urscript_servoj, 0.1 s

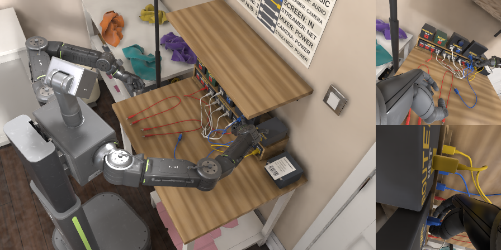R joints 76 47 -84 57 128 -50 130, 696 -272 121, 70 71 -8, -19 7 -98, 18, tips 13 24 105, 20 54 105, 6 54 105, -9 34 54, -18 33 49. L joints 94 74 -101 128 97 -32 79, 430 122 192, -22 -86 -47, -91 1 41, 10, tips 15 -23 91, 15 -55 91, 6 -37 63, -8 -34 55, -18 -33 50. Torso joints 659. Base. Camera -246 -806 1395, 46 42 -78, 71 -70 4
servoj([1.3209, 0.8274, -1.4723, 1.0032, 2.2274, -0.8709, 2.2774]) # right
rq_move(199) # right
set_thumb([0.013, 0.024, 0.105]) # right
set_index([0.020, 0.054, 0.105]) # right
set_middle([0.006, 0.054, 0.105]) # right
set_ring([-0.009, 0.034, 0.054]) # right
set_little([-0.018, 0.033, 0.049]) # right
servoj([1.6403, 1.2974, -1.7698, 2.2422, 1.6923, -0.5618, 1.3871]) # left
rq_move(223) # left
set_thumb([0.015, -0.023, 0.091]) # left
set_index([0.015, -0.055, 0.091]) # left
set_middle([0.006, -0.037, 0.063]) # left
set_ring([-0.008, -0.034, 0.055]) # left
set_little([-0.018, -0.033, 0.050]) # left
set_torso([0.659])
set_base([0.000, 0.000, 0.0000])

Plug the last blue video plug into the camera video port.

servoj([1.3175, 0.9297, -1.4768, 1.1450, 2.2120, -0.8448, 2.3168]) # right
set_ring([-0.009, 0.034, 0.056]) # right
set_little([-0.018, 0.033, 0.050]) # right
servoj([1.6408, 1.2980, -1.7698, 2.2436, 1.6910, -0.5620, 1.3888]) # left
rq_move(222) # left
set_thumb([0.015, -0.022, 0.091]) # left
set_index([0.014, -0.056, 0.091]) # left
set_middle([0.006, -0.037, 0.062]) # left
set_little([-0.018, -0.033, 0.049]) # left
